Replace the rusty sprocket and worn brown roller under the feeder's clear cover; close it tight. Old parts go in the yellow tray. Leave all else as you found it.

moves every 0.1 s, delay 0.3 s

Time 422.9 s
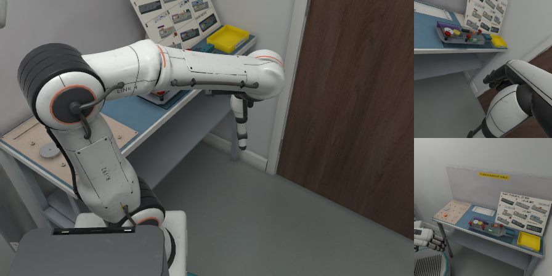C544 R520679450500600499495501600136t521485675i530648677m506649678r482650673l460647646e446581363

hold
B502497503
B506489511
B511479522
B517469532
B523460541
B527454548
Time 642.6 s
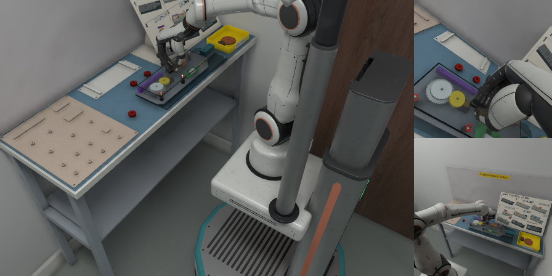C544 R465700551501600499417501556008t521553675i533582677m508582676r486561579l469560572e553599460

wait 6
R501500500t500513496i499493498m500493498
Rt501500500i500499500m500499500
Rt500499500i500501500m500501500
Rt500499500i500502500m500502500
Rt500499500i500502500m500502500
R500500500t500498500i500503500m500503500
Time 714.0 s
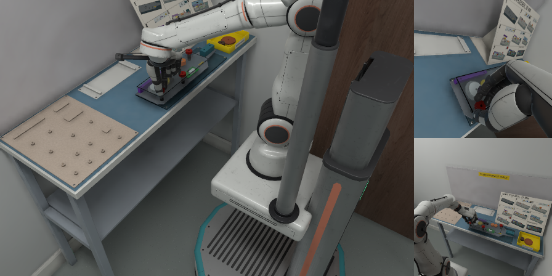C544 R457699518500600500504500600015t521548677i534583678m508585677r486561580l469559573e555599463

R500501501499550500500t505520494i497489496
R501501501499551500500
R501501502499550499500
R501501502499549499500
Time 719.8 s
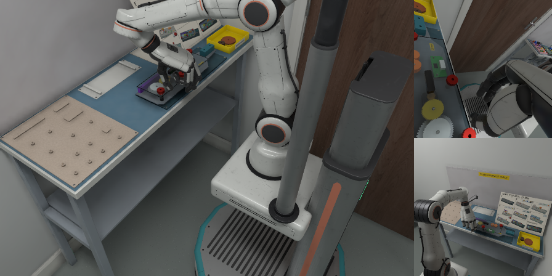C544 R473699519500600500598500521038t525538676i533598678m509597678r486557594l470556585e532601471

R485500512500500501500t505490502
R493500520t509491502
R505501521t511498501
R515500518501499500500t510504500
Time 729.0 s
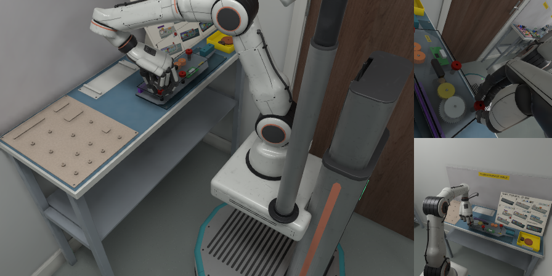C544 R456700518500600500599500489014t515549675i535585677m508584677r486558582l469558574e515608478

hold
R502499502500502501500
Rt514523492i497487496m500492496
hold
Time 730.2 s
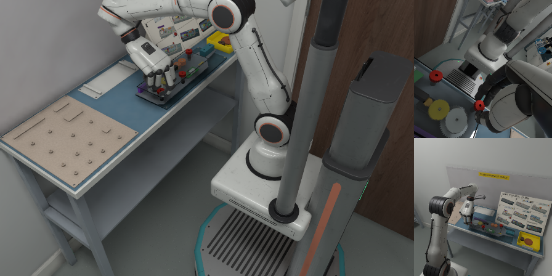C544 R456700518500600500585499447018t516547676i534588678m508585677r486561580l469559572e513610484

Rt504487501m500516501r500499507l500499506
Rm500508500r500499504l500499504
Rt502497500m500501500r500500503
Rl501500502
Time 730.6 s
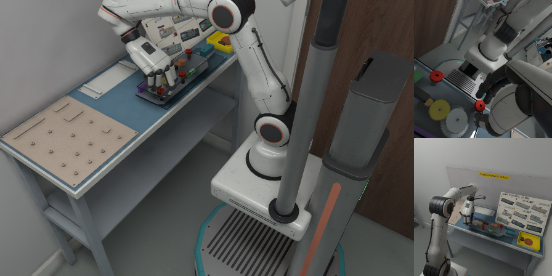C544 R456700518500600500585499447035t518539676i534596678m508595677r486559583l469557575e513610484

R501495500r499501504l501500502
R501487500r500500503l501500502
R502480500500499500500r500500503l500500502
R502477499500498500500l500500502
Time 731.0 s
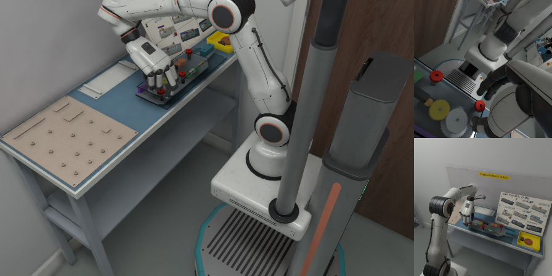C544 R456700518500600500585499447050t521531676i534602678m508603678r486558589l469556579e513610484

R502480498500494500500r500499502l500500503
R504487496500488500500
R506490495500482500500
R508490493501478500500l501499501
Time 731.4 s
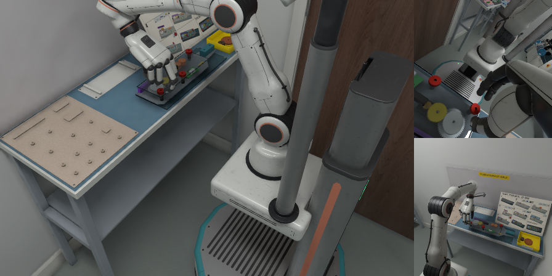C544 R456692518500600499586500449050t521531676i534602678m508602678r486558592l469556582e515609483

R509489492501474499500
R510487490500470499500
R510486490500468499500
R510486491501469500500
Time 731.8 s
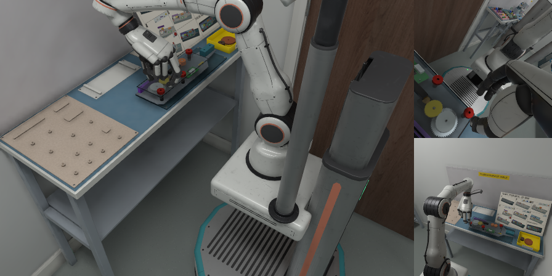C544 R458687516499600500596500471050t521531676i534602678m508602678r486557594l469556585e518607478

R509487492501471500500
R508489492500475499500
R506491494500480499500
R505493496500484500500
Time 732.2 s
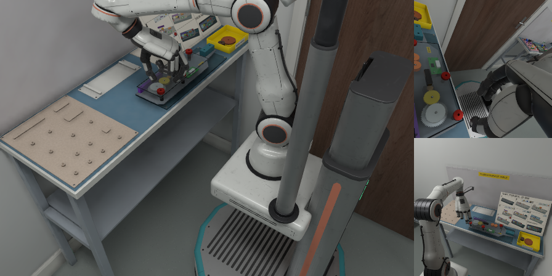C544 R462682512500600500598500517050t521531676i534602678m508602678r486557594l470555585e528602471

R504495497500489500500
hold
hold
hold
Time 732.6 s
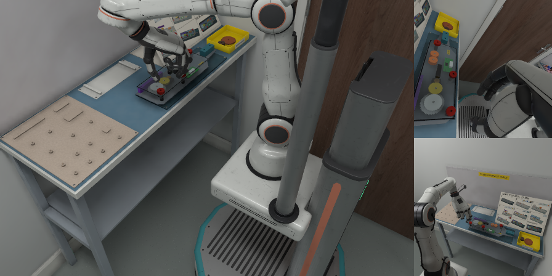C544 R465678509500600499588500548050t521531676i534602678m508602678r486557594l470555585e538600466

hold
hold
hold
hold
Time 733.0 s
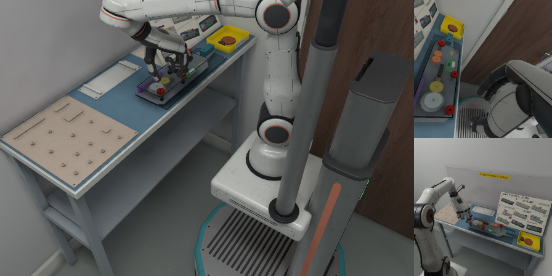C544 R465678509500600500586500552050t521531676i534602678m508602678r486557594l470555585e540600466

hold
hold
hold
hold
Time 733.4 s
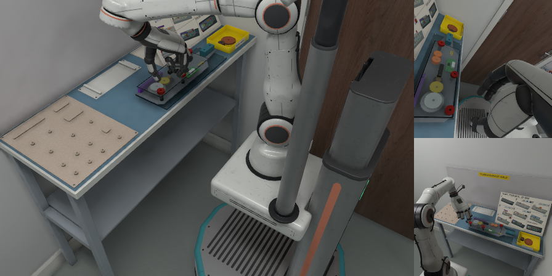C544 R465678509500600500586500552050t521531676i534602678m508602678r486557594l470555585e539600466

hold
hold
hold
hold
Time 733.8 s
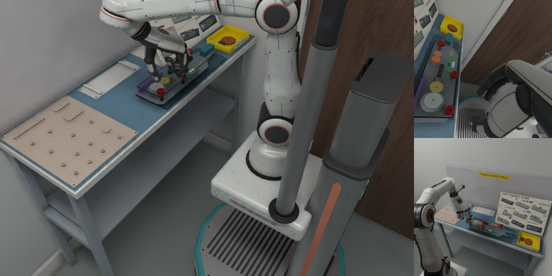C544 R465678509500600500586500552050t521531676i534602678m508602678r486557594l470555585e539600466

done
